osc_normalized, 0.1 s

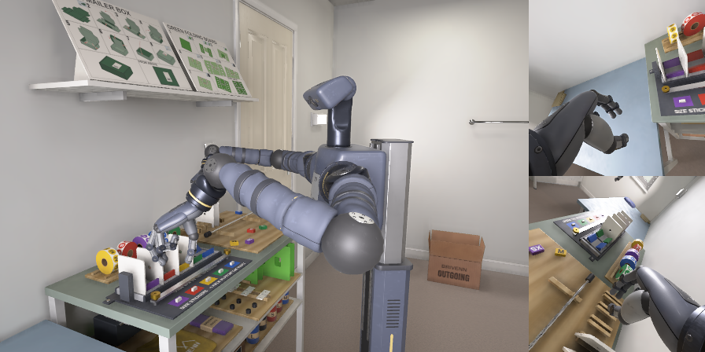R 523 -414 151, 1 1 -100, 36 93 2, 15, tips 15 32 124, 24 62 125, 7 62 125, -10 41 66, -22 39 59. L 478 330 193, 0 0 -100, -100 0 0, 38, tips 15 -20 124, 24 -73 125, 6 -73 125, -10 -40 66, -22 -39 59. Base. Camera 300 1069 492, -2 -99 -16, -100 2 0

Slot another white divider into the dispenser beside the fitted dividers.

[-0.012, -0.149, -0.003, 0.000, 0.000, 0.004, 0.69, 0.000, 0.000, 0.000, 0.000, 0.000, 0.000, 0.000, 0.000, 0.000, 0.000, 0.000, 0.000, 0.000, 0.000, 0.000, 0.000, 0.000, 0.000, 0.000, 0.000, 0.000, 0.20, 0.000, 0.000, 0.000, 0.000, 0.000, 0.000, 0.000, 0.000, 0.000, 0.000, 0.000, 0.000, 0.000, 0.000, 0.000, 0.000, 0.000, 0.000]
